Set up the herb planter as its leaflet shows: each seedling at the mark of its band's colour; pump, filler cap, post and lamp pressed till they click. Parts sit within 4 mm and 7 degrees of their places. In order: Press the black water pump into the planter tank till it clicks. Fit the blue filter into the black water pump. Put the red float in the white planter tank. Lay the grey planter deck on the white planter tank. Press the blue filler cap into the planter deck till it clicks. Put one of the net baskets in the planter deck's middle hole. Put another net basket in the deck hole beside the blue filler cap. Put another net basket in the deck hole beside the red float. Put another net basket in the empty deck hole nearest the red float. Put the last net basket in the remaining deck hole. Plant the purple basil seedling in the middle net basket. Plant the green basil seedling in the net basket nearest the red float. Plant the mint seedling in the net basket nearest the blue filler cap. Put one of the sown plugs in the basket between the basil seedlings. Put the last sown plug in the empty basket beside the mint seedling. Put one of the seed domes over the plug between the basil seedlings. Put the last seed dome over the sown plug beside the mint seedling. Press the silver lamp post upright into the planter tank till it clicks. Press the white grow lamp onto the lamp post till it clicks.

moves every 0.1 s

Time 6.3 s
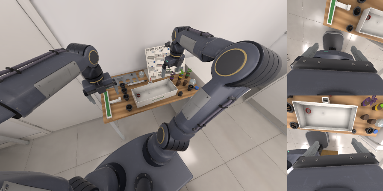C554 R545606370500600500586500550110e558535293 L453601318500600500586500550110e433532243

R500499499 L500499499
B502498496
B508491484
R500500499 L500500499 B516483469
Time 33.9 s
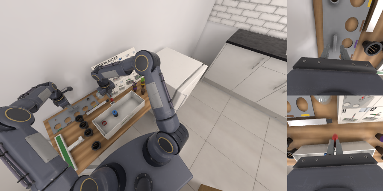C554 R437649355500600500568500573005e505559332 L359666339500600500571500430034e391576274

R495455483
R492462471
R492478460
R492491452
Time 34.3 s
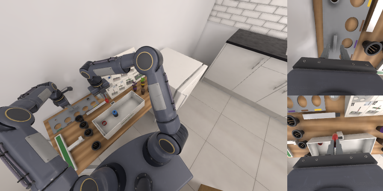C554 R433636341500600500568500573005e506552325 L359666339500600500571500430034e391576274

R492497447
R493500446
R494508450
R493517454
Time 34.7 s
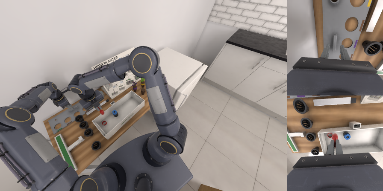C554 R430637321500600500568500573005e503548318 L359666339500600500571500430034e391576275

R495530468
R498537482
R500531492e487512506
R501520497
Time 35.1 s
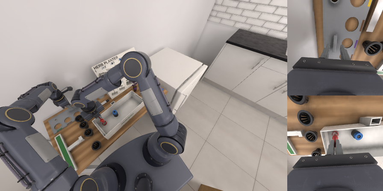C554 R428652311500600500568500573005e495551317 L359666339500600500571500430034e391576274

R501510500
R501505500
hold
hold
hold
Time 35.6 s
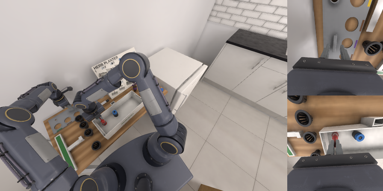C554 R428654311500600500568500573005e494553318 L359666339500600500571500430034e391576274

R501501499
R502503499
R502504499
R501504499
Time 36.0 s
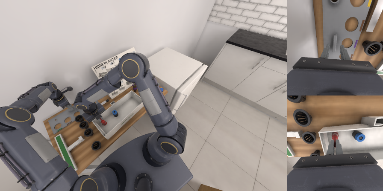C554 R429655311500600500568500573005e494553318 L359666339500600500571500430034e391576274

R501505499
R501505500
R501505500
R501505499
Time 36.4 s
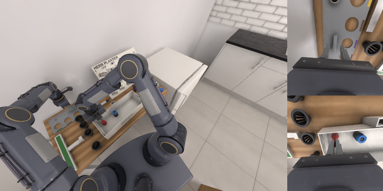C554 R429658311500600500568500573005e493554318 L359666339500600500571500430034e391576274

R501504499
R501503499
hold
hold
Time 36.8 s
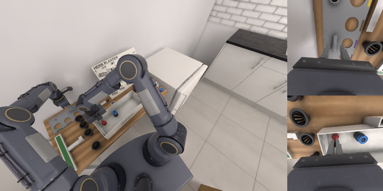C554 R429659311500600500568500573005e492555318 L359666339500600500571500430034e391576274

R501499500500500500514 L500508501500501500500
R501499500500500500511 L499516502
L500517501
L500512500500501501466
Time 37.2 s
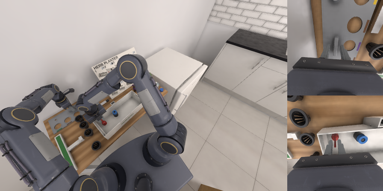C554 R429659311500600500568500573019e492555318 L359673340500600500570500429034e390580276

L501507499
L501502500
L501500500
hold
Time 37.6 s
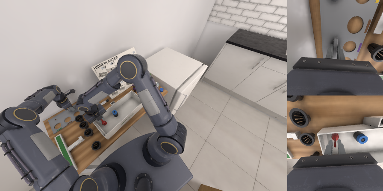C554 R429659311500600500568500573016e492555318 L359674340500600500570500429012e390581277

hold
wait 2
R501489499
R502479500 L501498499
R504474501 L501489499
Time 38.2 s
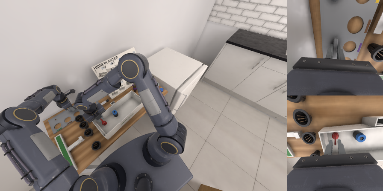C554 R429655311500600500568500573016e494553317 L359674340500600500570500428012e390581277

R508475505500499500500 L502477499
R522482514500497500500 L507463498500499500500
R537489524500495500500 L513454497
R545495529500494500500 L523453494
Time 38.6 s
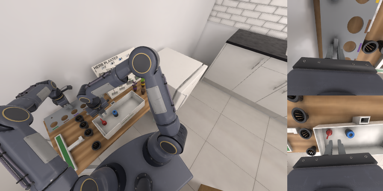C554 R437647317500600500565500576016e505547319 L361660339500600500570500429012e393572273

R547499531500494500540 L533459491500499500500
R545501530500495500540e538496510 L541472489
R545502531500495500540 L546481488
R546503532500494500540 L549487487
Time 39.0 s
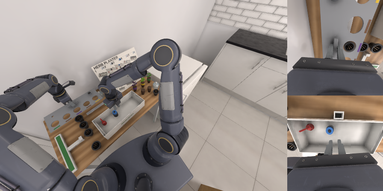C554 R457647331499600500558501581016e523545322 L378647335499600500571501430012e400557266

R545503531500494500540 L550491487
R545503530501495499528 L550494489500499499500
R545503531501495499500 L551494493
R545503532500494500500 L552493497
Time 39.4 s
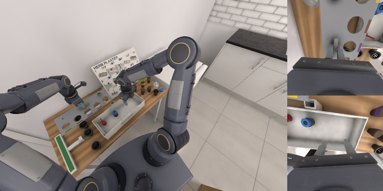C554 R477649345500600500551500586058e536544322 L399644331500600500572500431012e408549261

R546504531500494500500 L553493500500500500500
R544505530500494500500 L551493501500499500500
R544505531501494500500 L551493502
R544505531501495499500 L552493503
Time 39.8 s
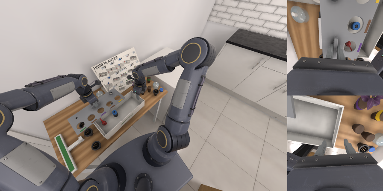C554 R497651359499600500543501591058e546544321 L422642331500600501573501431012e416545263

R544505530500495499500 L551495503
R545506530500494500500 L552496502
R544507530501494500500e518510507 L549498502500499500500
R544507530501494500500 L542503502
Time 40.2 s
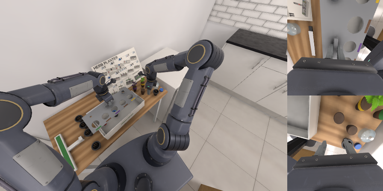C554 R516654373499600500535500594058e554548323 L445641333499600500573501432012e426544267

R543509529500495500500 L530508501
R542511529500495499500 L515511500500500499500
R541514529501494499500 L505511499
R536519525501495500500 L500508498
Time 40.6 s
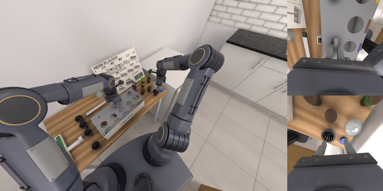C554 R535659386500600500526501596058e560554328 L453645334500600500573500432012e429546271

R529524519501496500500 L499503499
R516523510 L499500499
R505517503501499499500
R500508499 L499499498
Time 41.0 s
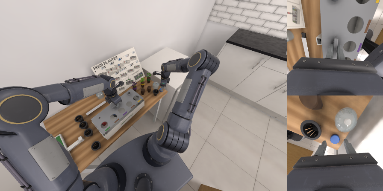C554 R543668392499600500523500597058e562562333 L453647333500600500573500432012e429546271

R499502498500500500500
hold
hold
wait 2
R498498498 L499499498
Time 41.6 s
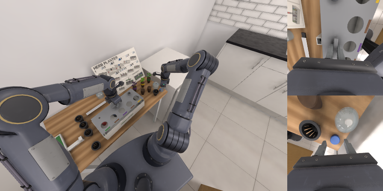C554 R543670392500600500522500597058e563562334 L453647333500600500573500432012e429546271

L498499498
hold
R499499499
hold
L500499499
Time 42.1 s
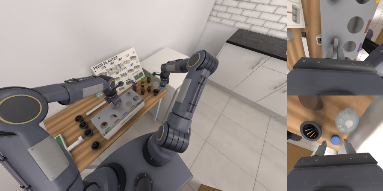C554 R543670392500600500522500597058e562562334 L453647333500600500573500432012e429546271

L500501499499500499500
L500503499499500497500
L500504499499500496500
L500504498498500496500
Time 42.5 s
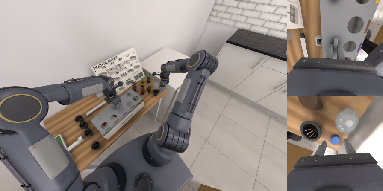C554 R543670392500600500522500597058e562562334 L453648333503600499573497432012e428547272

L500504499498500496500
L500503499
L501504499
L501504498
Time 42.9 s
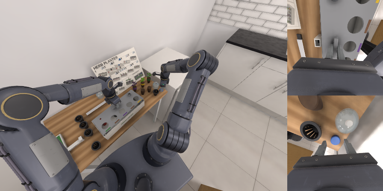C554 R543670392500600500522500597058e562562334 L453651334507600497573493432012e426549274

L500504498
L498504499
L497503499
L498503499
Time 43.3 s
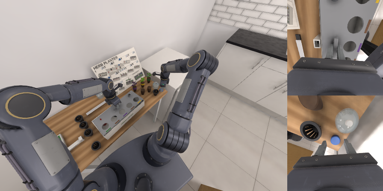C554 R543670392500600500522500597058e562562334 L453653333507600497573493432012e426549275

L499504498501500502500
L499504498502500504500
L500503499502500504500
L501503499501500503500
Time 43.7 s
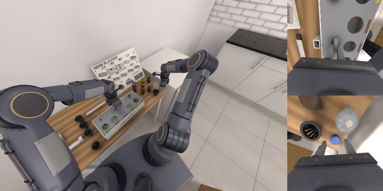C554 R543670392500600500522500597058e562562334 L452655333502600499573498432012e428549275

L502503499501500502500
hold
L500500498
hold
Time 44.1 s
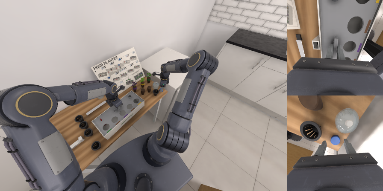C554 R543670392500600500522500597058e562562334 L453657333500600500573500432012e430549276

hold
L500499499
hold
R500500499 L500500499500500500517
R500506499
R500512500
R500512499
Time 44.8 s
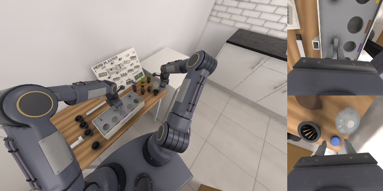C554 R543673392500600500522500597058e562563335 L453657333500600500573500432012e430549276

R500509499500499500467
R500504499
R500501499
hold
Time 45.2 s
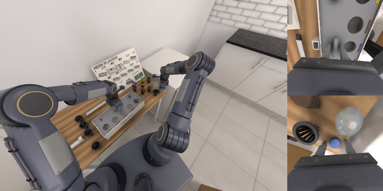C554 R543676392499600500522500598050e562565336 L453657333500600500573500432029e430550276

hold
hold
hold
hold
R500489499 L499489499
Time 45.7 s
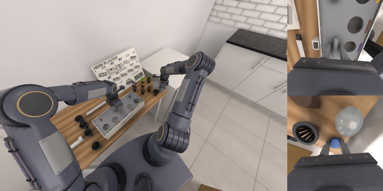C554 R543676392500600500522500598035e562565336 L453657333500600500573500432029e430550276

R498478498 L498480498
R490466494 L490476496501497500500
R481460490 L478479493500494500500
R470465485 L462488489500489500500
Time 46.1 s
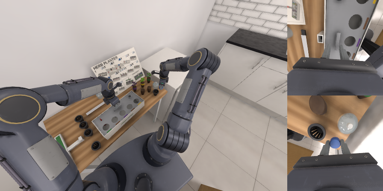C554 R539663390500600500522500598035e561557331 L448648332500600500576500435029e427546270

R461474482 L451497487500484500540
R456484480 L448503487500482500540
R454489478e487493497 L447506486500481500540
R455490478e487495499 L448508486500481500540
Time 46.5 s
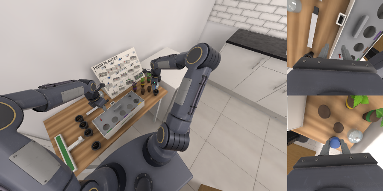C554 R520655382500600500522500598035e555551327 L426649327500600500590500457050e419544263

R454489478e485494499 L447508487500481500526
R454488478e483494499 L447507487500482500500
R454487478e482495500 L446505487501482500500
R455488477e482497501 L447505487501481500500
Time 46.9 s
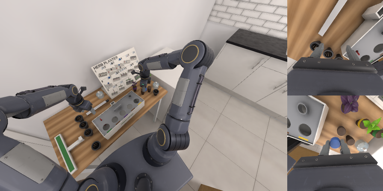C554 R500650373500600500522500598035e548549326 L403652322501600500599499484076e412545260

R455489477500500500500e481498502 L448507487500482500500
R455491477e479500504 L456512489500488501500
R456494478 L468517492500494501500
R463501481 L483518495
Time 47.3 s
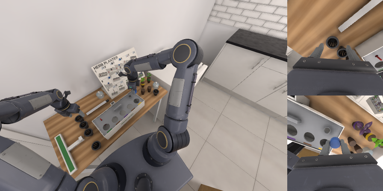C554 R481646363500600500522500598035e539548328 L384657317500600500600500504076e405549260

R472507486 L495516498
R486511492 L500508499
R496512497
R500509499 L501499500
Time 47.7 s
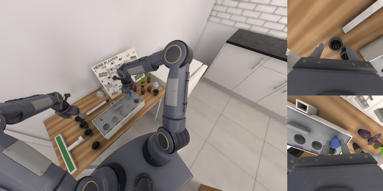C554 R473651359500600500522500598035e533550330 L382662317500600500600500504076e404551261

R501504500
hold
R501500499 L501499499
hold
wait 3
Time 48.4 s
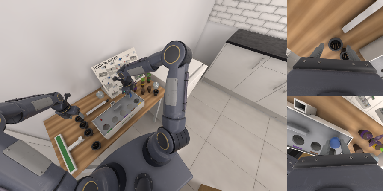C554 R473652359500600500522500598035e533551331 L382662317500600500600500504076e404551261

R501500499
R502500500 L501499500
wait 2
L501500499
hold
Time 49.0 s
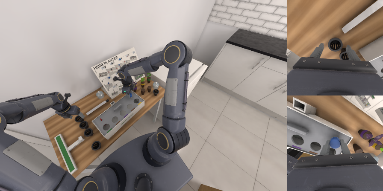C554 R473652360500600500522500598035e533551331 L383662317500600500600500504076e404551262

R501501499
R501502499
R501504499
R501505499
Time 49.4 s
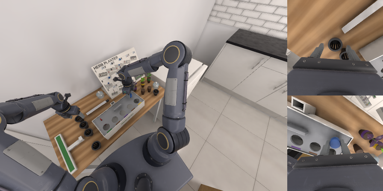C554 R473654359500600500522500598035e533551331 L383662317500600500600500504076e404551262

R501505500
R501505500
R501505499
R501505499
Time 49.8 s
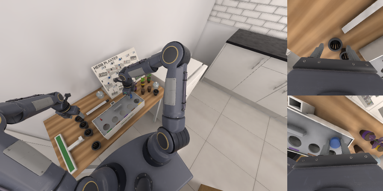C554 R474656360500600500522500598035e532552332 L383662317500600500600500504076e404551262

R500505499
R500505499
R500507499
R501507499
hold
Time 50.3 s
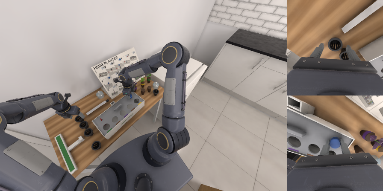C554 R473657360500600500522500598035e531553333 L382662317500600500600500504076e404551262

hold
R501504499 L501504499
R501501499500500500514 L501509499
R501500499500500500511 L501509499
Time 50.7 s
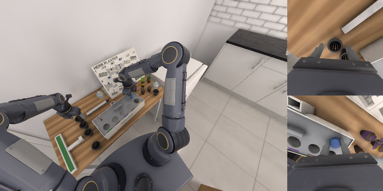C554 R474657360500600500522500598035e532552332 L383665317500600500600500504076e403552263

L501506499500500500467
L501504499
L500502499
L500500499
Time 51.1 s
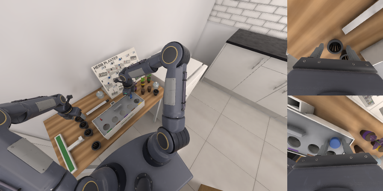C554 R474657360500600500522500598046e532552332 L383666317500600500600500504072e403553264

hold
R500499499
hold
hold
hold
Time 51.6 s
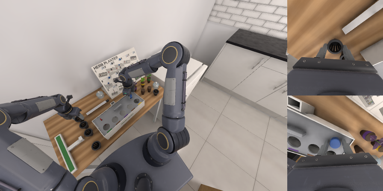C554 R474657359500600500522500598046e532552332 L383666317500600500600500504052e403553264

R500491499 L501488499
R502483500 L504476500
R513480504 L517467504
R527483509501500500530 L530463509
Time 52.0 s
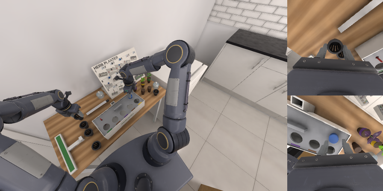C554 R477650361500600500522500598046e535550330 L388655318500600500600500504052e406549260

R539491513 L540466512
R546498516 L546472512
R548504517 L549478511
R548508517 L551480510
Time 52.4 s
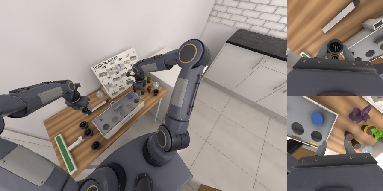C554 R497650368499600501522499598064e545547325 L408644324500600500600500504052e415543258

R548508517 L552482507
R549505517 L553485503
R549505516e520504498 L553488499
R547507516e519506500 L554490497
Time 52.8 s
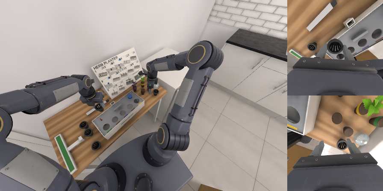C554 R518654376499600501522500598076e554548324 L431638325500600500600500504052e424539258

R539512514 L555493497
R527516509 L554497498
R513516504500501499500 L553503498
R504514501 L551508499
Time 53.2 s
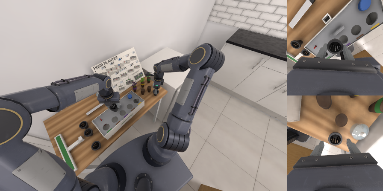C554 R528660380500600500522500597076e558552326 L455638325499600500600501504052e433538260

R499507499 L535515500
R499502498 L520522500
L507525499
L501526498
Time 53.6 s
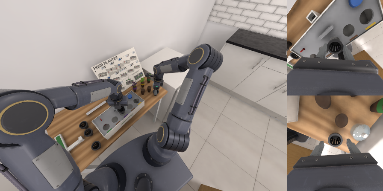C554 R528662380500600500522500597076e558553327 L463648325500600500600500504052e439541266

L499526498
L499522499
L499516499
L499510499
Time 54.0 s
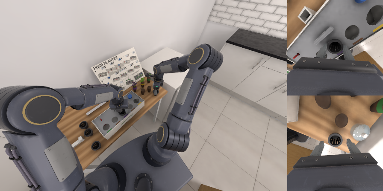C554 R528662380500600500522500597076e557553327 L463657325500600500600500504052e441544271

L500504499
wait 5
R499499499
hold
hold
hold
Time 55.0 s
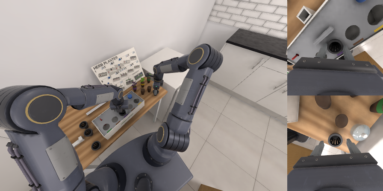C554 R528662380500600500522500597076e557553327 L463657325500600500600500504052e441545272

R500504499 L499500498
R500509499 L499500498500500500514
R499509499 L499500499500500500512
R499506499500499501467
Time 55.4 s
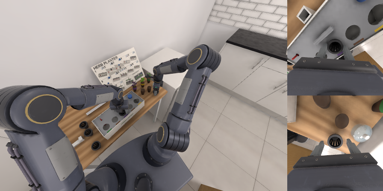C554 R528665380500600500523500597076e557554329 L463657325500600500600500504054e441545272

R499503499
R500502499500500500500
hold
hold
